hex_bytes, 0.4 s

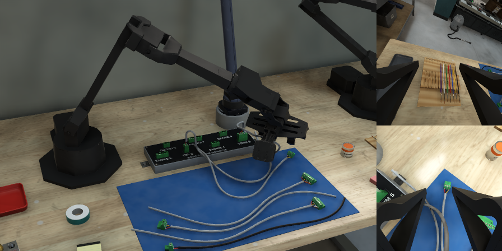R 257 726 1119, 31 83 47, 88 -6 -46, 41. L 697 592 1227, 10 55 -83, -90 -31 -31, 66. Camera 785, 1 52 85, 100 -1 0

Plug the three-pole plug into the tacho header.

79A8878C16F68EDA505F5800800800800800800000
